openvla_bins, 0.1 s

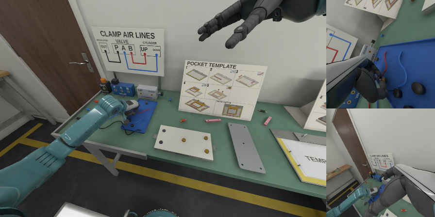R 108 -150 224, -82 49 28, -14 -66 74, 96, tips 15 -12 123, 21 106 124, 4 106 125. L -185 26 668, -19 49 85, -58 64 -51, 7, tips 18 -31 106, 18 -63 108, 6 -44 74. Base. Head 13 43. Camera 491, 0 -73 -69

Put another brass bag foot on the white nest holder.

128 128 128 128 128 128 255 128 128 128 128 128 128 128 128 128 128 128 128 128 128 128 10 128 126 128 128 132 128 128 128 128 128 128 128 128 128
